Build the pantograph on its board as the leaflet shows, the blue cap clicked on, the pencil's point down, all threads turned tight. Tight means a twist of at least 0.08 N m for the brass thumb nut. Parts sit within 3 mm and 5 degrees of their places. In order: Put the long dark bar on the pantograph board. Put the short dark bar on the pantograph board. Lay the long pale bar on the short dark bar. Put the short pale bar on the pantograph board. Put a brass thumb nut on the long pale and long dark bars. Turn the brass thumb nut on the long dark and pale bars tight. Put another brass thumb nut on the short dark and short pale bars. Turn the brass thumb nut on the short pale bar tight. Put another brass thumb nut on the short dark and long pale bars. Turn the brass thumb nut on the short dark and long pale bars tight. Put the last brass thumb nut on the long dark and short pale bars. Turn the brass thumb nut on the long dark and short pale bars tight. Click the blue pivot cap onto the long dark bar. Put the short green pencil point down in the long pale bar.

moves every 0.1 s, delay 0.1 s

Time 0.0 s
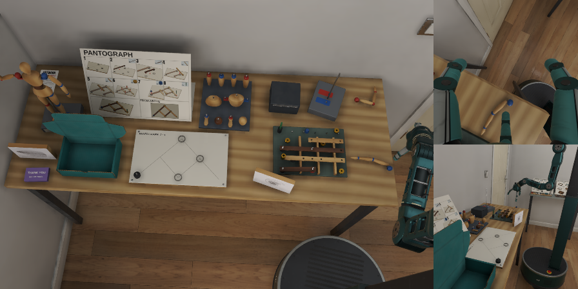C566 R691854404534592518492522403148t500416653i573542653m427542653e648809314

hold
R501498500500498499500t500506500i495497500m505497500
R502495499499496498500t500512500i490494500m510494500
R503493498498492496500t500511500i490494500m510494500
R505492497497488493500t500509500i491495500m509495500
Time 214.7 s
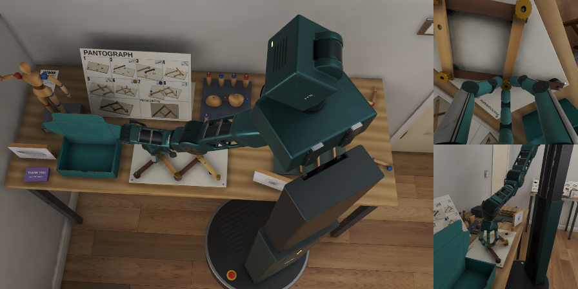C566 R447872406500600500407500464017t500484653i515509653m485508653e488786382

R499490500500496500500t500498499i502501499m498501499
R500488499500493500500t500497500m498501500
R500489499500493500500t500497500
R500494500500496500500t500498500
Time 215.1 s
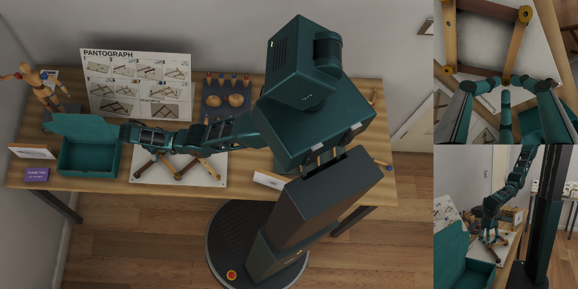C566 R447868405500600500410500457022t500481653i517510652m484509652e491789381

hold
hold
hold
hold
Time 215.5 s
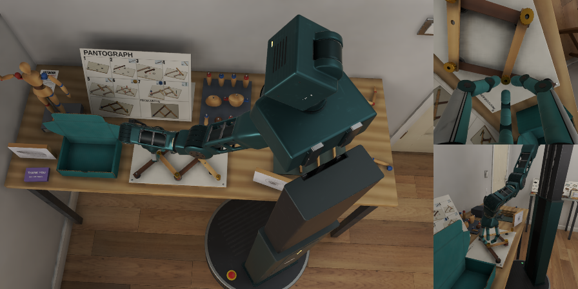C566 R447867405500600500411500455023t500480652i517510652m483510652e492790380

R501500501495484506500t500505500i497498501m504497500
R502500502491469512500
R505501503487459515500t500505500i496498500m505497500
R503500503483455515500t500505500i495497500m505497500
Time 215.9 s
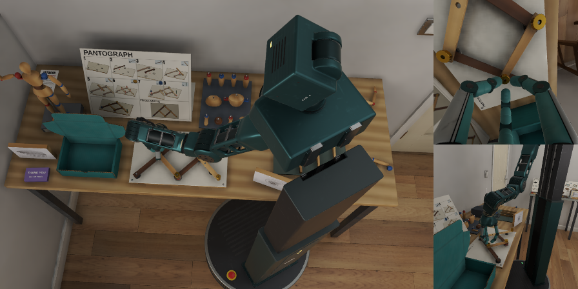C566 R447867406491599490427487433016t500484653i515509653m486508653e500795380

R501502504480451513500t500505500i495497500m505497500
R498503504478450509500t500505500i495497500m505497500
R496502503482450504500t500505500i495497500m505497500
R496500502491448501500t500505500i495497500m505497500
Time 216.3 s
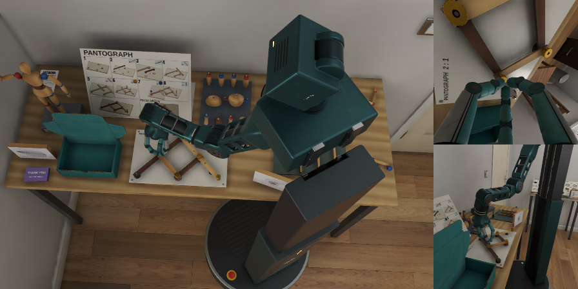C566 R447867406495589455488455412004t500490653i510506653m492505653e507798385

R497500499498446501500t500505500i495497500
R498500498500446501500t500504498i495497497m505497497
R498503498501458500500t500506497i493496496m508496496
R499510500501478500500i493496496
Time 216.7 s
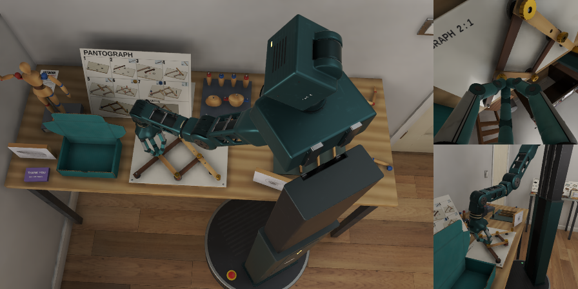C566 R447867406528587459550450429000t500492653i507504653m493504654e497791389

R501512500500507500500
R504509501499537500500
R506508500500556500500t500504499i491495495m510494495
R506508499500563500500t500507497i487493492m514492492
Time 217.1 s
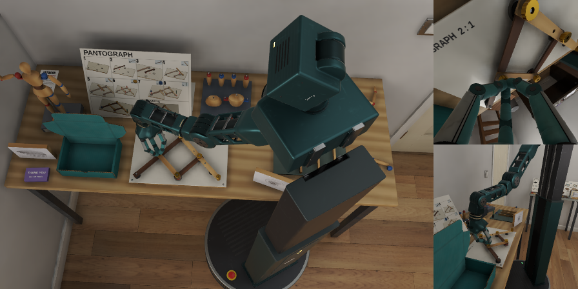C566 R447869406519587454535451420000t500495651i508504654m493504654e496790390

R506508498500564499500t500508497i486492492m515491491
R505508497499565499500
R504508495499565499500i486492492
R504508494499565499500t500508496
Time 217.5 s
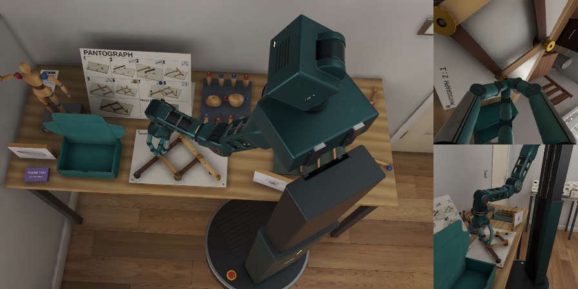C566 R447869407476587457460450423000t500496652i507504653m493504654e509798386

R503508494499564499500
R503508494499564499500
R502508494498564499500
R501508494498564499500t500506497i488493493m513493492
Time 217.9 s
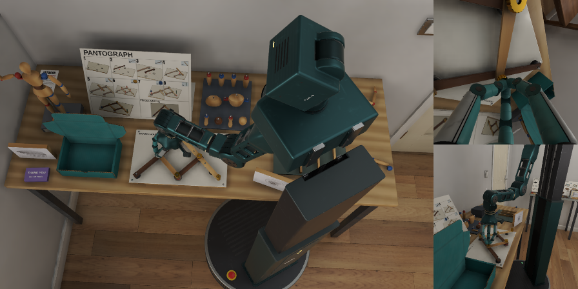C566 R447869406450586492416449482000t500496651i507504654m493504654e519804379

R500508494498564499500m513492492
R499508495498563499500t500504498i490494494m511494494
R498507495497564499500
R497507496497564500500
